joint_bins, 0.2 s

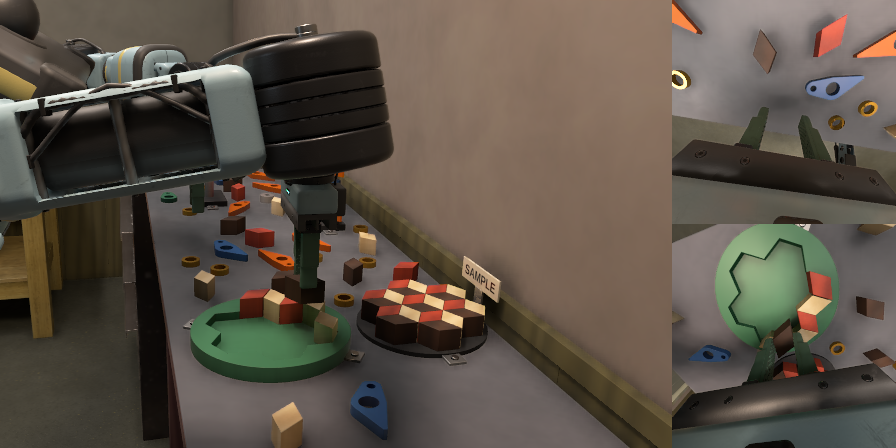R joints 135 24 -101 107 -79 82 -96, 458 -64 91, 0 -1 -100, 5 100 -1, 26. L joints 133 79 -99 133 94 -90 53, 368 341 76, 0 0 -100, -3 -100 0, 43. Torso joints 355. Base. Camera 245 -817 401, 30 91 -30, 95 -30 5

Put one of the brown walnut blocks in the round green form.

126 123 128 128 126 127 126 52 125 156 133 121 125 122 93 100 128 128 128 128
